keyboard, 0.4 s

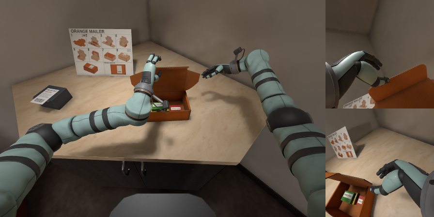R 216 361 544, -87 44 -23, -6 38 92, 35, tips 13 16 104, 18 63 105, 3 63 105. L -13 251 439, 36 27 89, 11 94 -33, 35, tips 12 -17 104, 17 -65 104, 3 -63 105. Base. Head 0 45. Camera 533, 0 74 67, 100 0 0

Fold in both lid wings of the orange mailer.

L> a28 r47 w13 k14 e4 l7 x1 index 0 1 0
